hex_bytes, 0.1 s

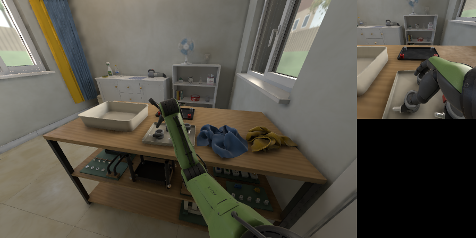R -97 342 597, -48 84 25, 44 -1 90, 59, tips 15 10 124, 24 84 125, 6 84 125, -10 40 66. Base. Head -35 28. Camera 1193, 0 47 88, 100 0 0

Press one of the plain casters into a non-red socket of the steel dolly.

7FB80480B800800800633800800800800800800800800800800800800800800800800800
